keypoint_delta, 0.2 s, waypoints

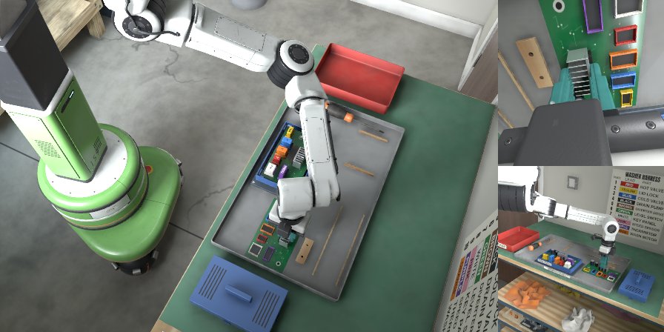R 95 1149 470, 0 100 0, -90 0 44, 24. Base. Camera 1187, -1 86 51, 100 1 0

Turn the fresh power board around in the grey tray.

R500500500511501495490501505 B500500500
